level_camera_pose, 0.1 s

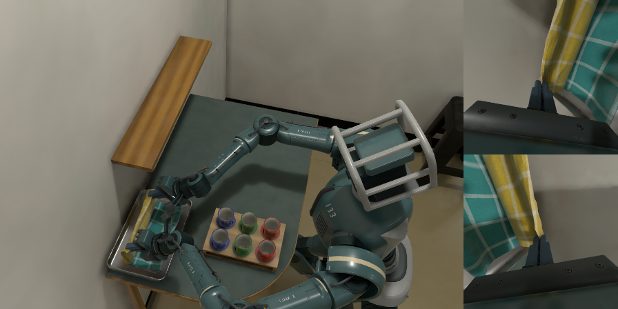R -245 1203 781, -79 57 20, -56 -82 13, 2. L -290 1201 585, -80 57 20, 55 82 -13, 2. Base. Camera 2064, 2 78 62, 100 -2 0
R439801445421557520444418513002 L427800396420557520555582487002 B500500500

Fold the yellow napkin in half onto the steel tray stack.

R441803445424562519440421514000 L430802395423561519559579486006
